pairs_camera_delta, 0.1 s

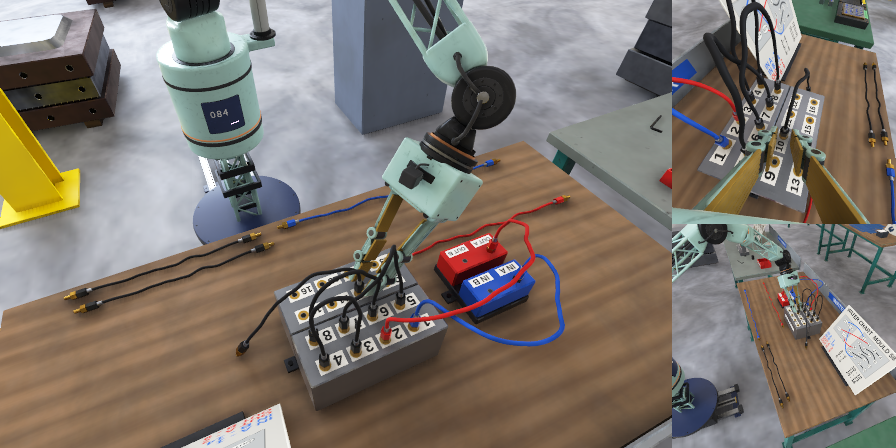R 58 93 696, -46 81 37, -58 -59 57, 27. Base. Camera 721, -3 -68 -73

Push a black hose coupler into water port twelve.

position x=+4 y=-7 z=-3 rotation rx=+0.3 ry=+0.0 rz=-0.3 grip=+5 | base forward=+0 left=+0 turn_left=+0.0
